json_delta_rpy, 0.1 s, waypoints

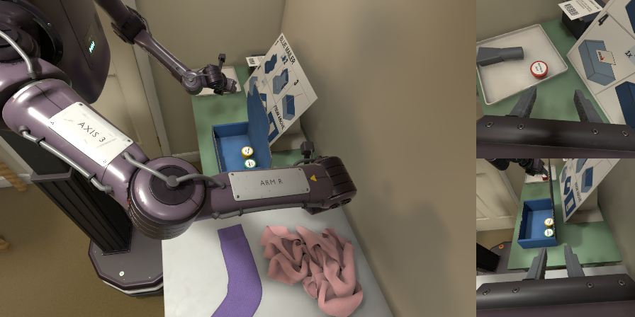R 563 -191 240, -5 76 -64, 100 6 0, 28. L 470 352 98, 32 61 -72, 88 -47 -1, 62. Base. Camera 350 -600 855, 12 59 -80, 99 -14 5

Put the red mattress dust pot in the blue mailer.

{"right": {"position": {"x": 0.0, "y": 0.2, "z": 0.1}, "rotation": {"roll": 0.2, "pitch": -0.2, "yaw": 0.1}}, "left": {"position": {"x": -4.4, "y": 57.8, "z": -18.0}, "rotation": {"roll": 0.1, "pitch": -0.4, "yaw": 14.4}}, "base": {"forward": -0.1, "left": -0.2, "turn_left": 0.0}}
